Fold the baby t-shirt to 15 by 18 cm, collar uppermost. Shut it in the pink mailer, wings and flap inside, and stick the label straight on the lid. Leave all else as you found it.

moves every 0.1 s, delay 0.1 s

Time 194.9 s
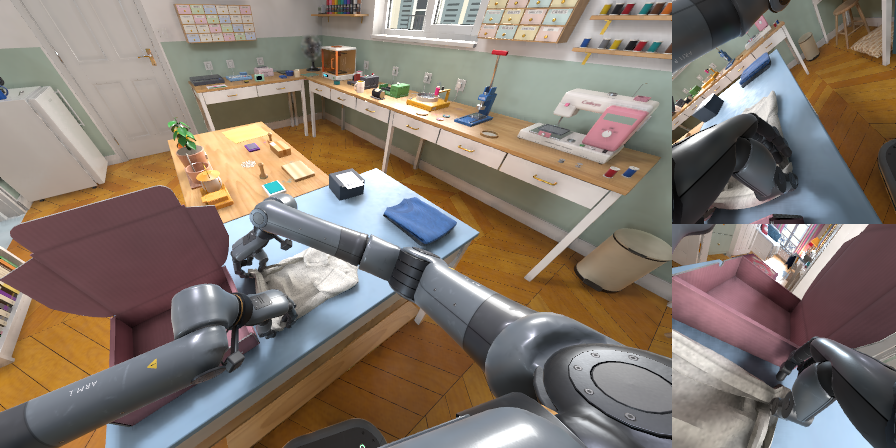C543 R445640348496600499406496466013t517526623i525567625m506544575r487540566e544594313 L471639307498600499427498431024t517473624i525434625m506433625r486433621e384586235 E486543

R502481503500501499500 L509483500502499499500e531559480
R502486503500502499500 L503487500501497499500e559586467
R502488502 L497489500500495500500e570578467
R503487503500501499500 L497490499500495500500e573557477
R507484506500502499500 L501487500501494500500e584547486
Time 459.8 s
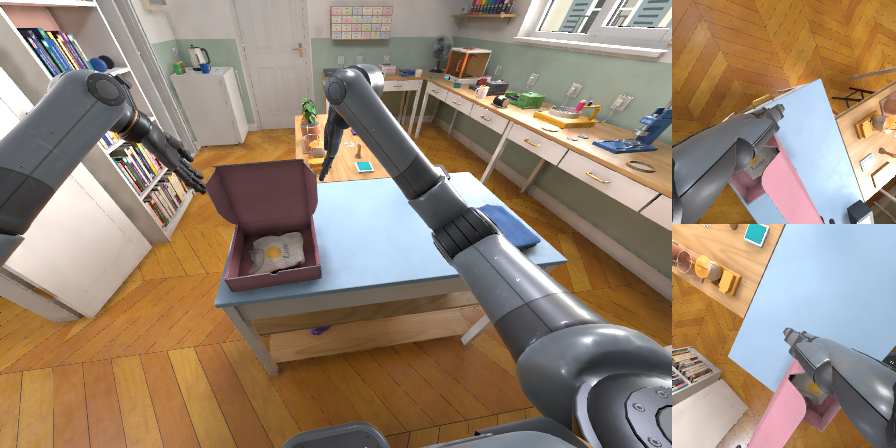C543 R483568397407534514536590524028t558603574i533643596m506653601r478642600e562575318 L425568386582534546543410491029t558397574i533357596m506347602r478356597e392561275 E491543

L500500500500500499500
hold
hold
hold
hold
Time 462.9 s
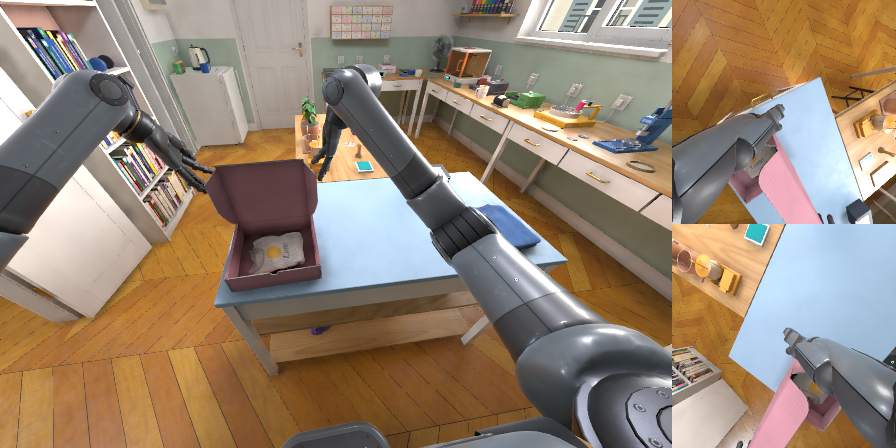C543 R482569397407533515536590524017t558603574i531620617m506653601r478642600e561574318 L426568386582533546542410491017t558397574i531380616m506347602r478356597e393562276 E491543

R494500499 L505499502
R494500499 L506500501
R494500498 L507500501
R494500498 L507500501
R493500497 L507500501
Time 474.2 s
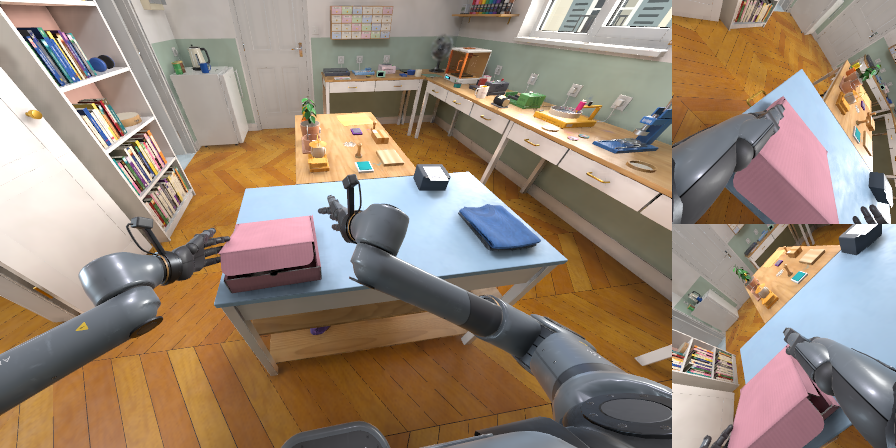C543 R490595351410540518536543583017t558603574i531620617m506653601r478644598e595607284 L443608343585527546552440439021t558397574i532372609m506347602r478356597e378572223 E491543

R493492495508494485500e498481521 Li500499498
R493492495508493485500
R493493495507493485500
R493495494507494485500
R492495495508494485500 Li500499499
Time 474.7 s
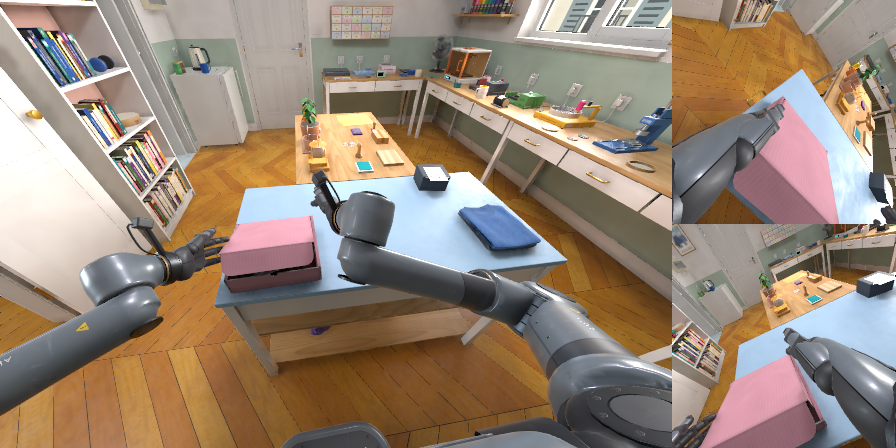C543 R486592348423561516535520592017t558603574i531620617m506653601r478644598e594598295 L443608343585527546552440439021t558397574i532371607m506347602r478356597e378573223 E491543

R491496495508494486500 Li500499498
R491498496507494486500
R491499496507494486500
R491500495507494486500 Li500500498
R490502495507494486500e489484514 Li500500499
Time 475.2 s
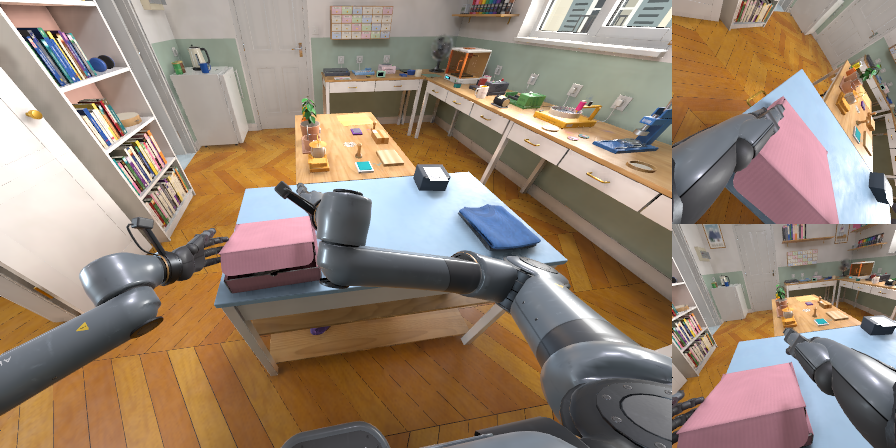C543 R483591346438576517528500596017t558603574i531620617m506653601r478644598e588591304 L443608343585527546552440439022t558397574i532371605m506347602r478356597e379573223 E491543

R489502495507494486500
R489503494507494486500
R489504494506494487500
R488504494506495488500
R488504495506495488500
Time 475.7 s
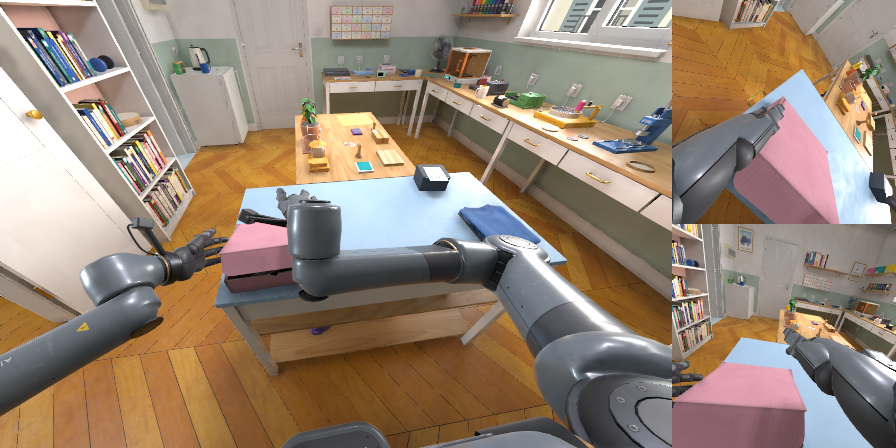C543 R477593343459588523513481597017t558603574i531620617m506653601r478644598e581584311 L443608343585527546552440439022t558397574i532371604m506347602r478356597e379573223 E491543

R488505495506495488500
R489506494506495489500
R489506494506495490500
R489506495505496490500
R489506496505496490500e485489507
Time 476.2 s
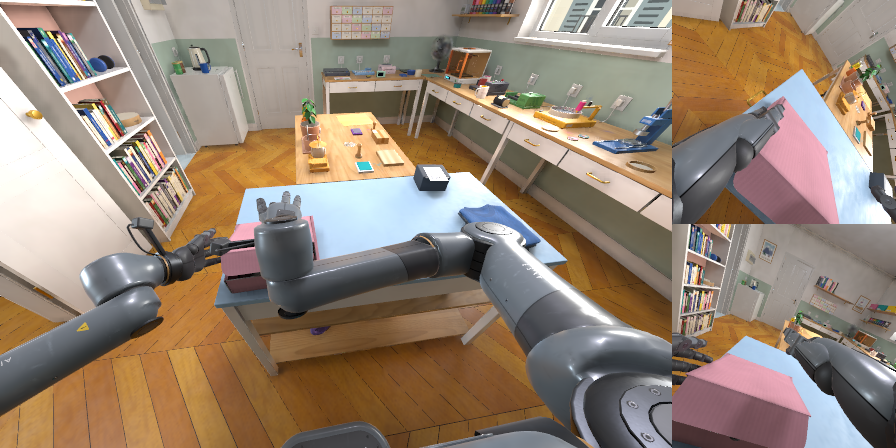C543 R471596340476592530499469595017t558603574i531620617m506653601r478644598e572580315 L443608343585527546552440439022t558397574i532371604m506347602r478356597e379573223 E491543

R490506495505496491500
R491506496504496492500
R490506495504496492500
R491506496504497492500
R492506496503498494500
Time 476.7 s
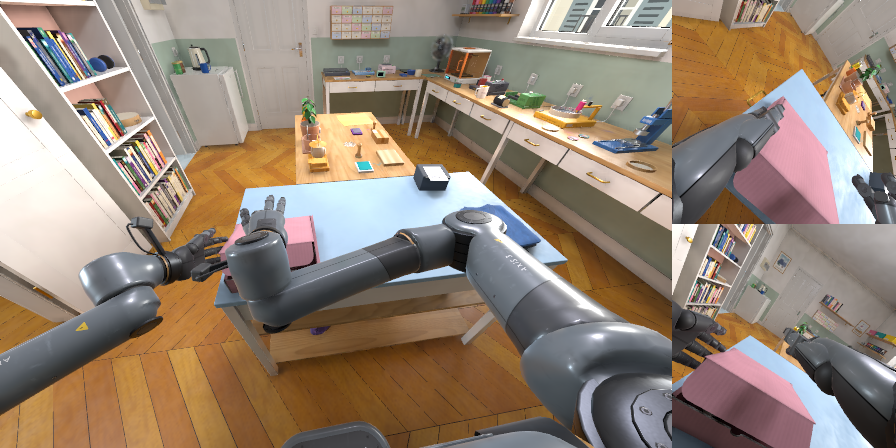C543 R466599338489592537486462591017t558603574i531620617m506653601r478644598e563575318 L443608343584527546552440439022t558397574i532371604m506347602r478356597e378572223 E491543

R496503498502498496500
hold
hold
hold
Rr500502498
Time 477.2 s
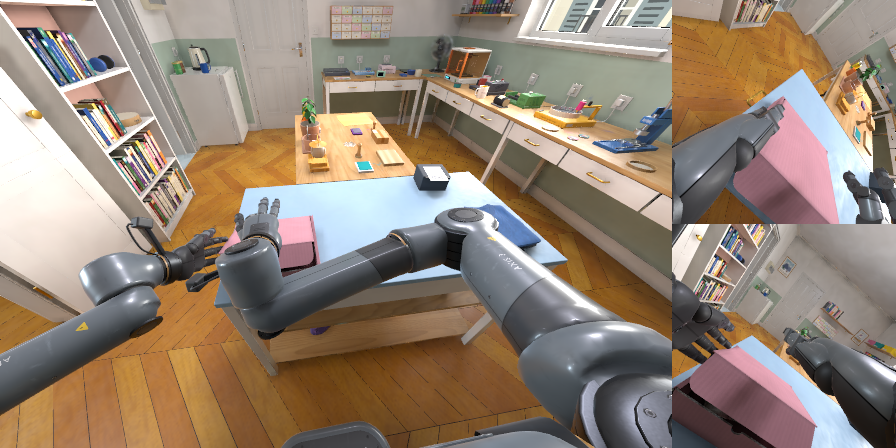C543 R465600338493592539482460590017t558603574i531620617m506653601r478644598e560574318 L443608343585527546552440439022t558397574i532371604m506347602r478356597e378572223 E491543

Rt510492505i500498501m500497503
Rt522467521i499494503m500489510r501495505
R500500500t514438539i499490505m500476517r502486513
Rt480415545m500466518r503472520
Rt446416531i499492504m500467513r503471517
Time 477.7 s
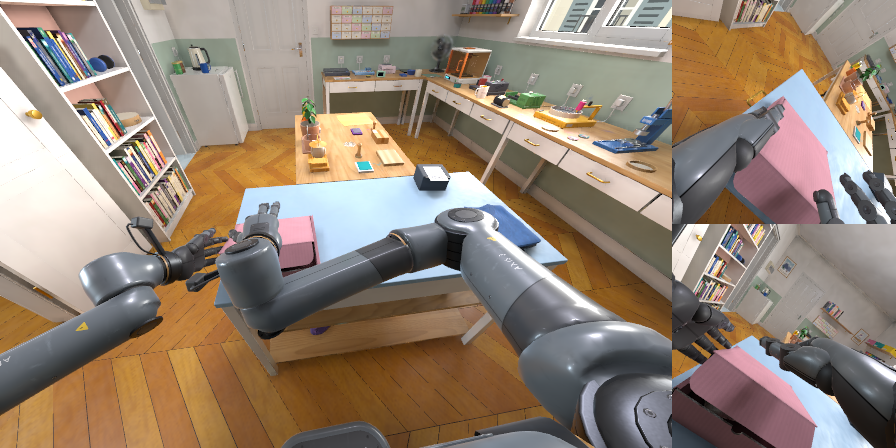C543 R465600338493592539482460590046t579562601i530612621m506636615r479635606e560574318 L443608343585527546552440439022t558397574i532371604m506347602r478356597e378572223 E491543

Rt449444513r502485509
Rt469471500m500489502r501488505
Rt488486497
Rt491499499i500497501m500495500r501491502
R500501500t493508500i499492501m500491500r501490500
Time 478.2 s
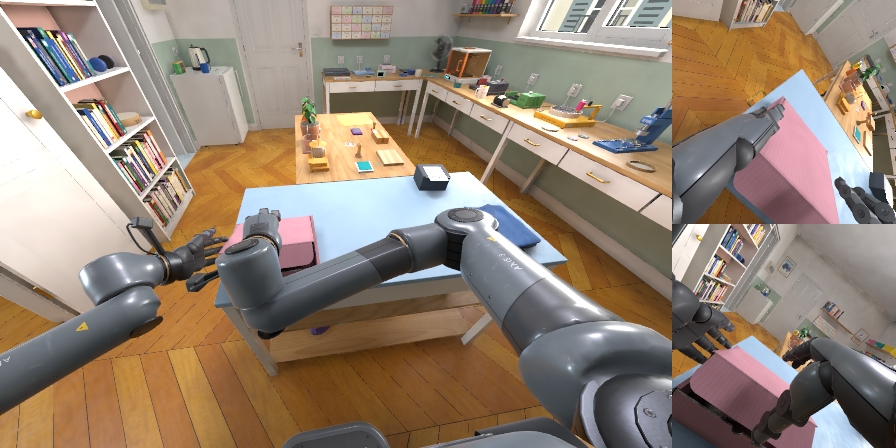C543 R465600338493592539482460590096t523489623i529606623m506607624r482608621e560574318 L443608343585527546552440439022t558397574i532371604m506347602r478356597e379572223 E491543

R499503500t495513501i499487501m500487500r501488500
R499504500i499487500m500488500r501489500
R500504500i499488500m500488500r501488500
R500504500i499488500m500488500r501489500
R500505500i499488500m500488500r501489500
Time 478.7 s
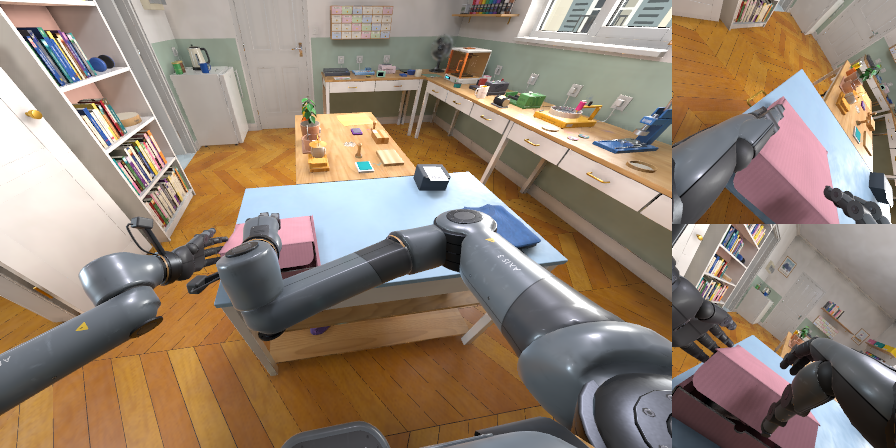C543 R464602338493592539482460590069t517503626i527588625m506590624r484590621e560575318 L443608343585527546552440439022t558397574i532371604m506347602r478356597e379572223 E491543

R500506500t500502498i500495500m500490500r501489500
R499506501501501501500t500507499i500495500m500495500r500495500
R499506501t500510500m500497500r500496500
R499506500t500506500i500499500m500499500
R499506500t500509499i499493499m500496499
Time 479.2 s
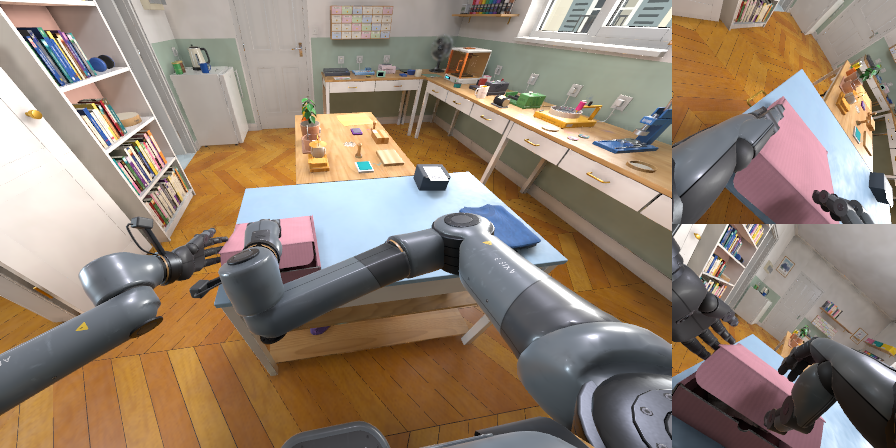C543 R464605338493591540483459590051t517510624i526578625m506578624r485579621e560577317 L443608343585527546552440439022t558397574i532371604m506347602r478356597e379572223 E491543

R500506500t500501500i500499500m500499500
R500506500t500502500i500499500
R499507500t500501500i500503500
R499507500501500500500i500502500e499499500
R499506500
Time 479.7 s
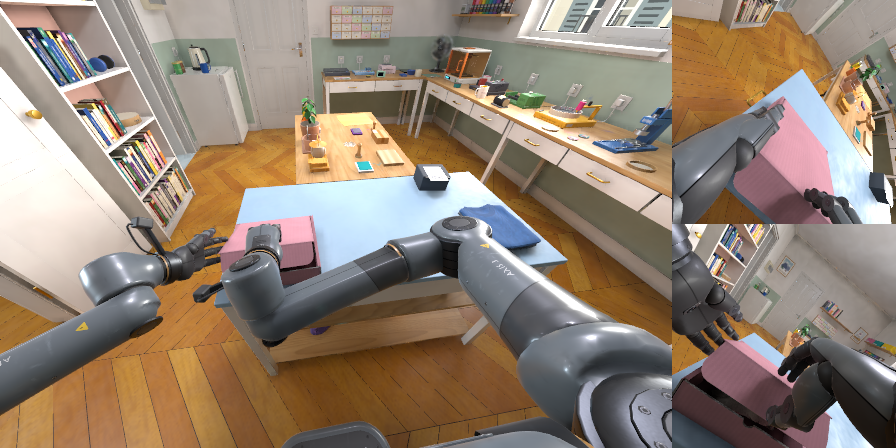C543 R464608338493591540483459590046t517514624i526576624m506577624r485578621e560578317 L443608343585527546552440439022t558397574i532371604m506347602r478356597e378572223 E491543

R500505500
R500505500
R500505500
R500505500
R499504501
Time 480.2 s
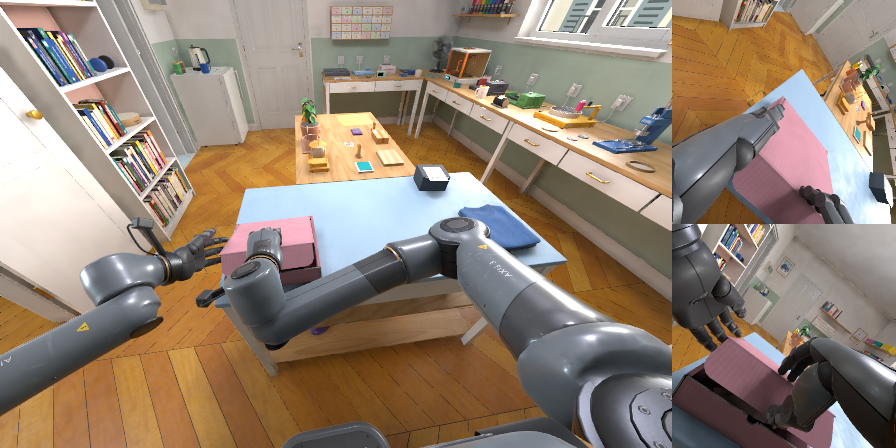C543 R463612338493591541483458589046t517516623i526577624m506577624r485578621e559579317 L443608343585527546552440439022t558397574i532371604m506347602r478356597e379573223 E491543

R499504501
hold
hold
hold
L493495498e497484497
L486490496
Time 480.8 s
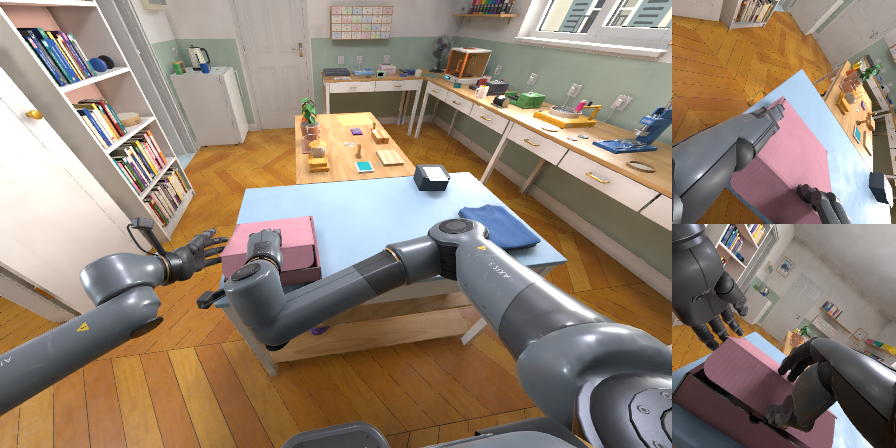C543 R463613338493591541483458589046t517516623i526577624m506577624r485578621e559579317 L443608343585527546552440439022t558397574i532371604m506347602r478356597e379573223 E491543

L486487498
L489485502499501499500
L490483509497503497500
L490479517495503496500
L488476523494503495500
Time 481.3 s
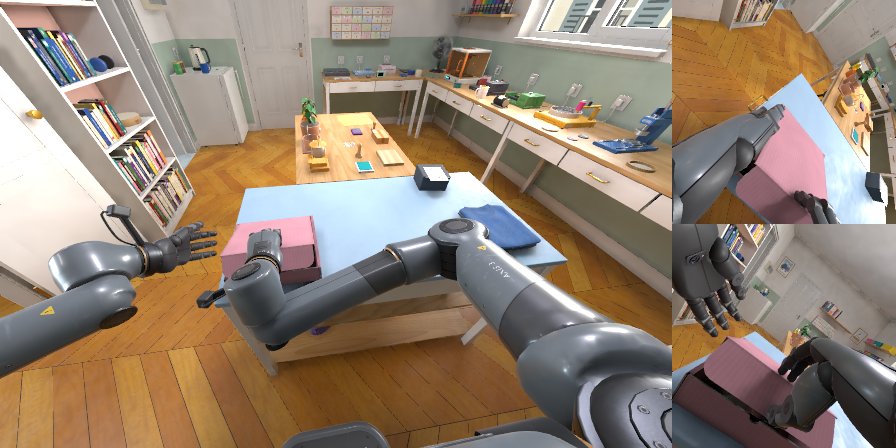C543 R463613338493591541483458589046t517516623i526577625m506578624r485578621e559579317 L436600343586526544550438440022t558397574i532371604m506347602r478356597e377555224 E491543

L487477526494504494500
L487481528494505493500
L488487529493504493500
R500500500 L493494530494504494500
L498499532495504495500
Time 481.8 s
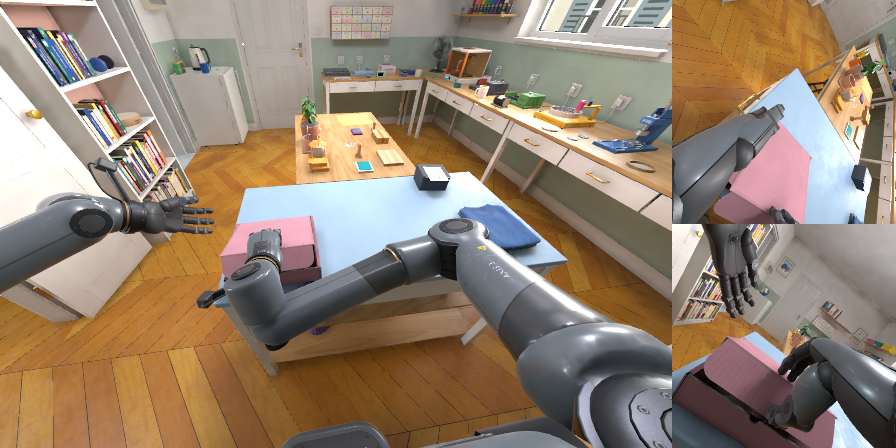C543 R463613338493591541483459589046t517516623i526577625m506578624r485578621e559579317 L429590358591520536538426445022t558397574i532371604m506347602r478356597e377560236 E491543

L504502537495503495500
L510504542495502494500
L516506544494503494500
L520506545494503495500
L523507544495502496500
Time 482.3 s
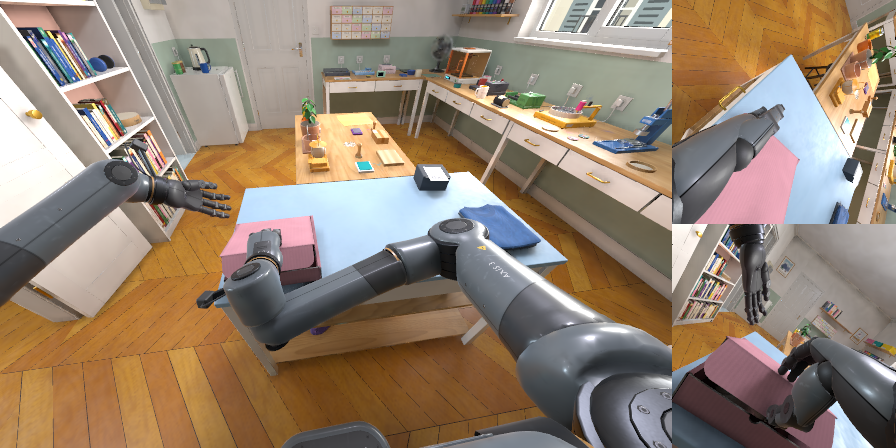C543 R463613338493591541483459589046t517516623i526577625m506578624r485578621e559579317 L433590378595513527526417450022t558397574i532371604m506347602r478356597e386573261 E491543

L525508540495502495500
L525508534495502495500
L524509529496502496500
L522511522497501497500
L521512516497501497500
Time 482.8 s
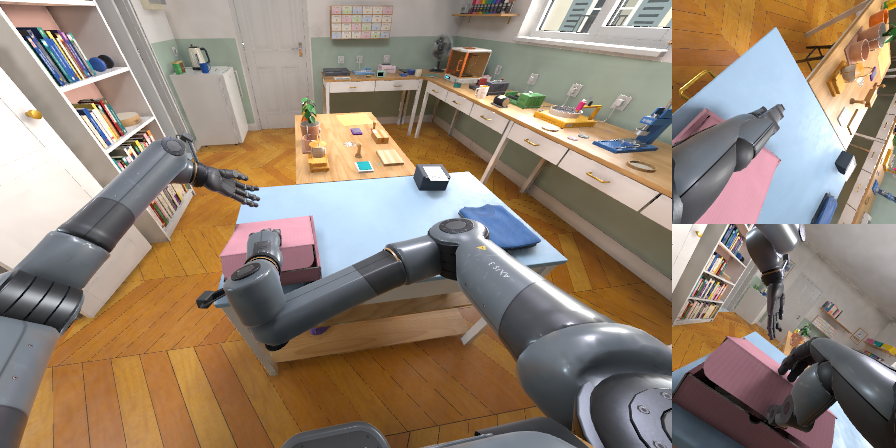C543 R463613338493591541483459589046t517516623i526577625m506577624r485578621e559579316 L446594398598507521515411457022t558397574i532371604m506347602r478356597e405574285 E491543

L518515512
L516519510
L514523508
L513522507
L512521506
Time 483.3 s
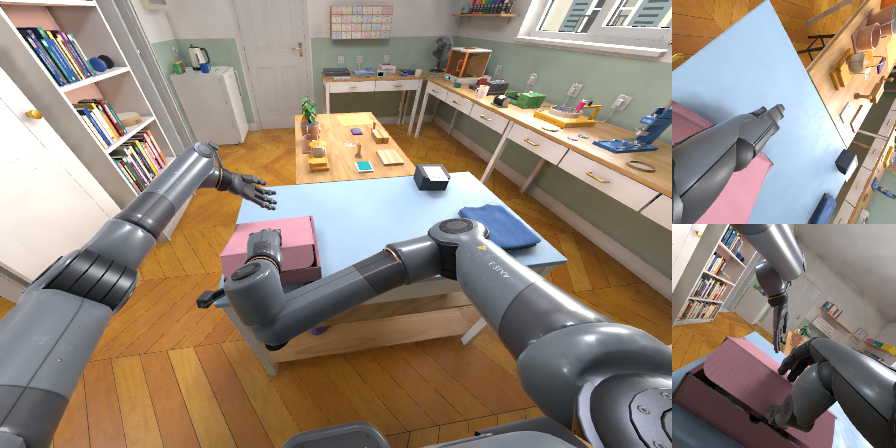C543 R463613338493591541483459589046t517516623i526577625m506578624r485578621e559579316 L456603405598505519512410459022t558397574i532371604m506347602r478356597e418574293 E491543

L510518505
L506511502
hold
L499500500
hold
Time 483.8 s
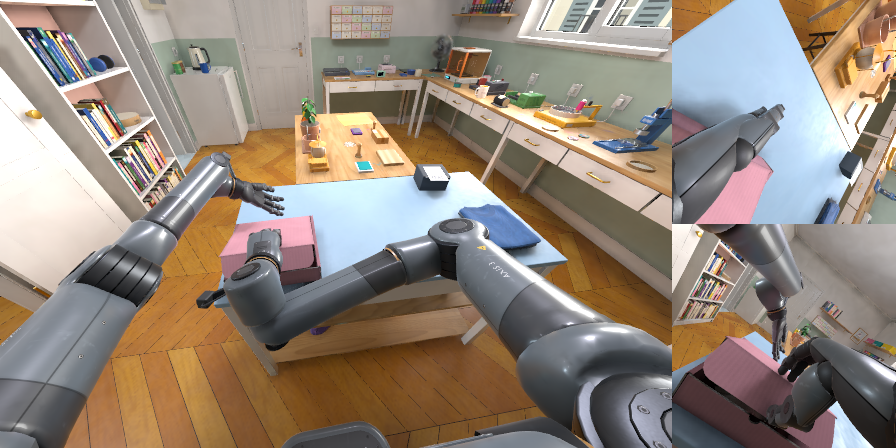C543 R463613338493591541483459589046t517516623i526577625m506578624r485578621e559579316 L460611407598505519512410459022t558397574i532371604m506347602r478356597e424575296 E491543

hold
hold
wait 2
L499499501
hold
hold
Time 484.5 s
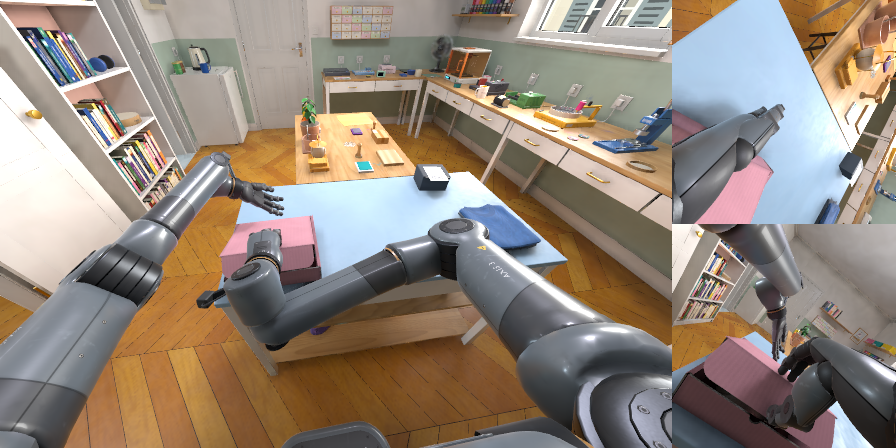C543 R463613338493591541483459589046t517516623i526577625m506578624r485578621e559579317 L460611407598505520513410459022t558397574i532371604m506347602r478356597e424575296 E491543

hold
R500500502
R499500504
R499500505
R499500506
